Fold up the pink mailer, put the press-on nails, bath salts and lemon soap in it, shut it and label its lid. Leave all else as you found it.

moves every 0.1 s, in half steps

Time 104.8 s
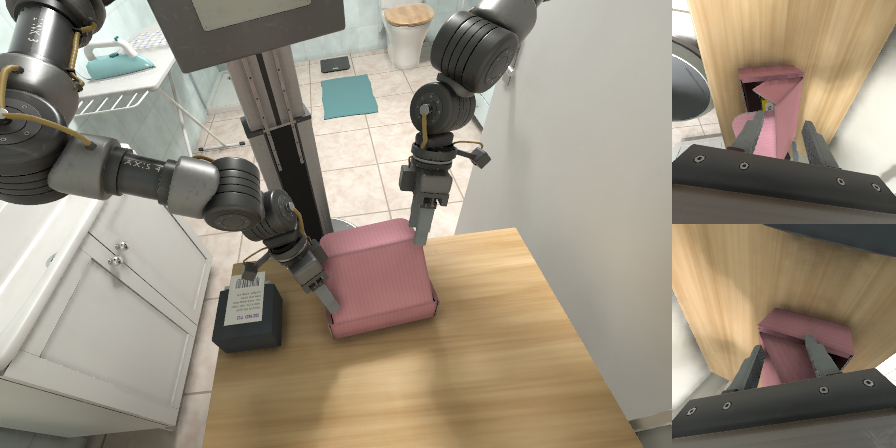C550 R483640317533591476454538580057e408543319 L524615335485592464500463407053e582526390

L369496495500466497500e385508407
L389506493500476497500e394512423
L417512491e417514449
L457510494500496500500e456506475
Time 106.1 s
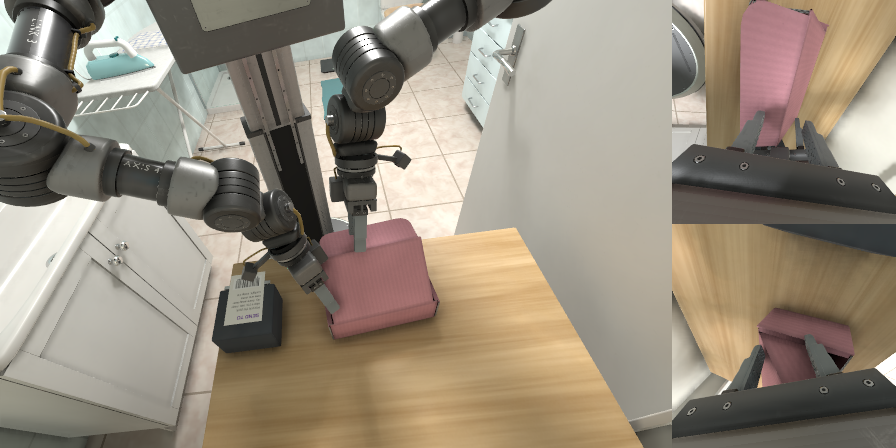C550 R483640317533591476454538580057e408543319 L499616334493592461516462409053e559528374

L500520497500498500500
L501542496500494500500
L501558493
L503560487
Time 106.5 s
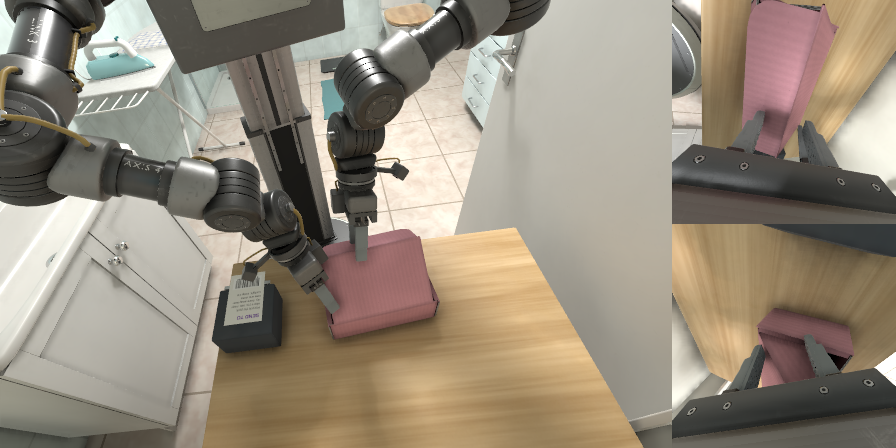C550 R483640317533591476454537580056e408543319 L499622333494592461518463409054e558533374

L503560484
L503556484
L502538489
hold
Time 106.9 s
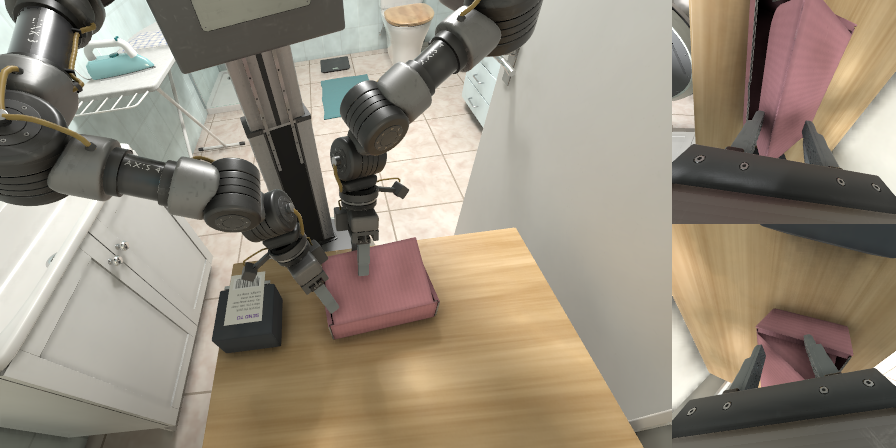C550 R482640317532592477454537581055e408543319 L499633331494592462518463409054e557541375

hold
hold
L500520500
L499536507502502501507e499518504
L500544518520502504500
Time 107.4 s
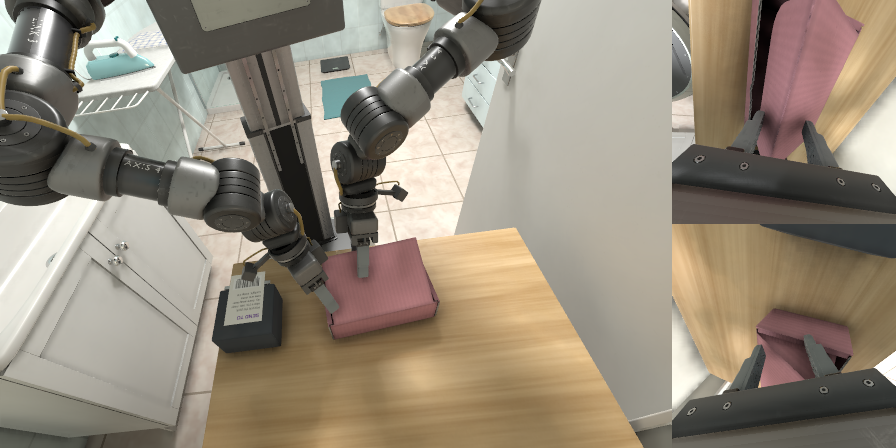C550 R482640317532592477454537581055e408543319 L499636332494592462518464408054e556543376

L497534524540502509508
L496530526545500510500
L496532523537500509500
L500528516522500506500
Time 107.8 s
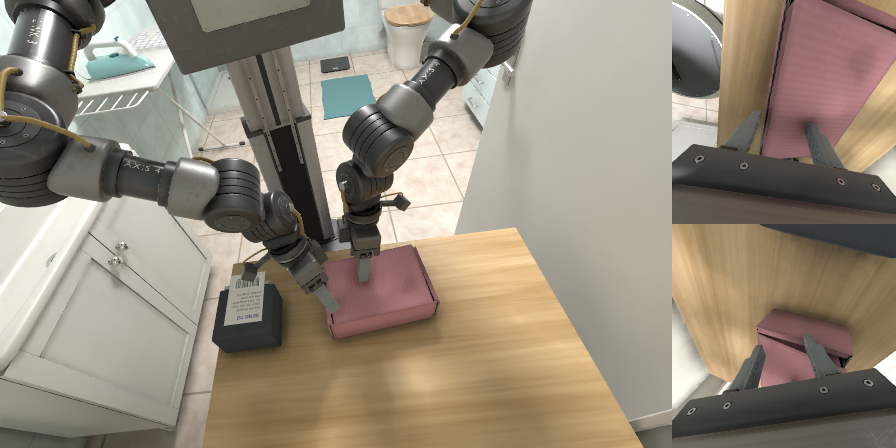C550 R482640317532592477454536581055e408543319 L498642337488598486518488402063e553544375

L499524510
hold
L502508501503500500500
hold
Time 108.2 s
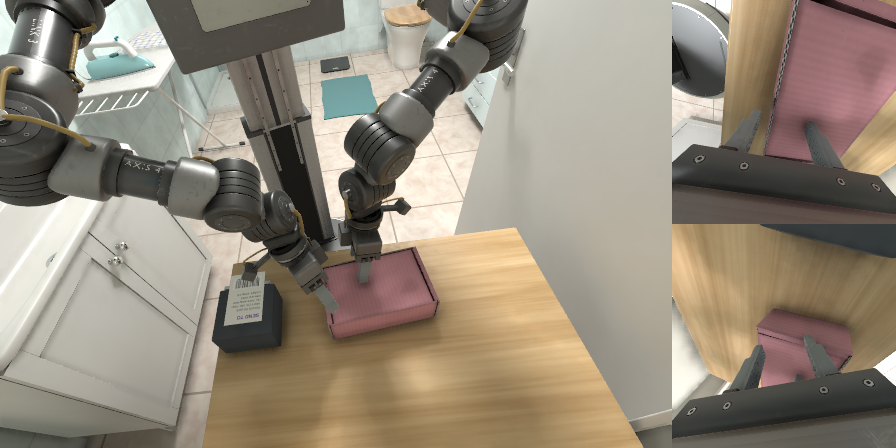C550 R482640317532592477454537581055e408543319 L498644338487599489518492402063e552546375

hold
R500506500 L502500501
R500498500 L502492501
R500484500 L500478500
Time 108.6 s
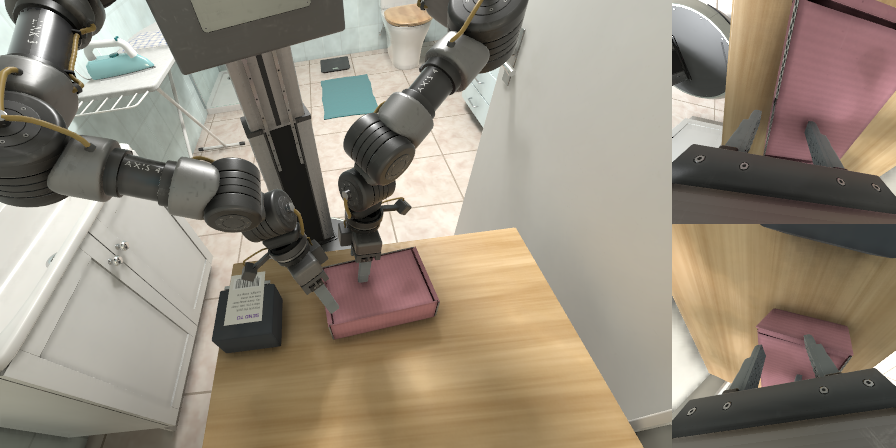C550 R482640317532592477454537581055e408543319 L498644338487599490518492402062e552546375

R495474503497500500500 L504468498500500500492
R479476518490502494497 L524470494497500503500
R457490540481504489493 L548480491498500506482e546478517
R447500552476506485500 L557486486496500507500
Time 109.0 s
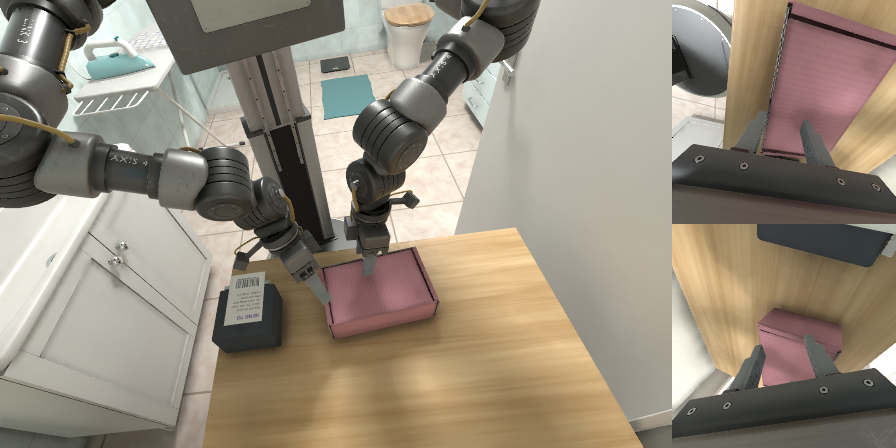C550 R478636321535589471456543578049e403543318 L503639337485598489519492402044e557542376

R447500552475506483500e442534508 L554490486498500506500
R445502550475506483500e429546515 L550492488498500506500
R451500544478506486495e435544517 L545492489498500506490
R462502531485504490500e460528513 L532494494
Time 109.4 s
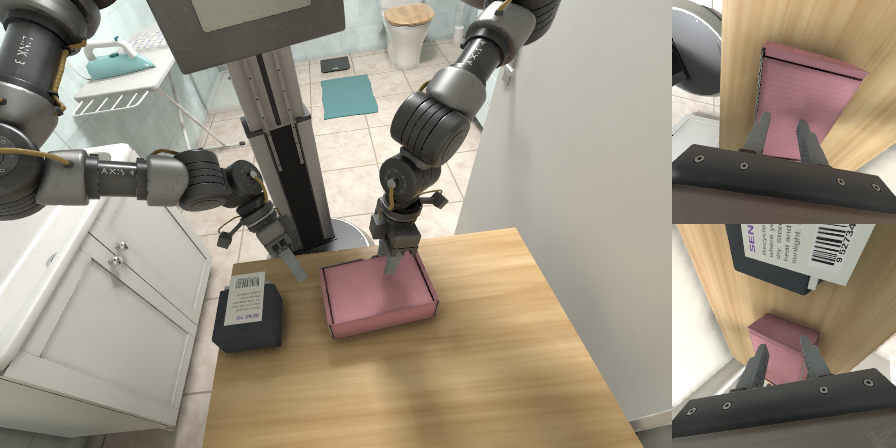C550 R469636330542580456464559572044e390551321 L512637334482598488519491402037e565539380

R479500518490502494500 L518496495
R486502517492502493500 L515498495499500502500
R487500515494502495500 L517498496
R490498515494502495500e530512505 L515498498499500504500
